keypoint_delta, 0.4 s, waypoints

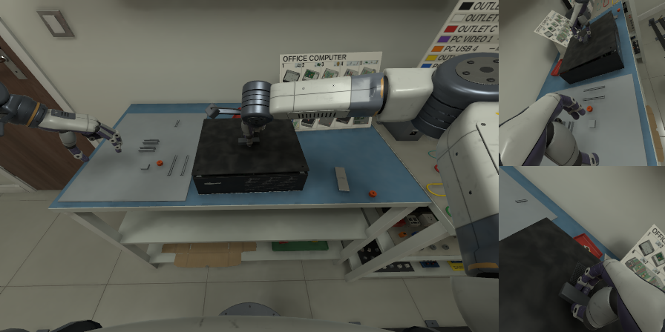R -1 388 466, 1 100 5, -5 -4 100, 18, tips 15 31 124, 24 64 125, 6 64 125, -10 43 56, -22 42 50. L -422 362 379, 0 100 0, -84 1 -54, 66, tips 15 -6 124, 23 -87 126, 6 -87 125, -10 -40 66, -21 -39 60. Base. Head 1 48. Camera 505, 0 74 67, 100 0 0

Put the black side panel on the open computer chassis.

R500502498499500517501501488t503529488i498487495m499485493r500500500l501499500 L500500499t500500500i500500500m500500500r500500500l500500500 B500500500
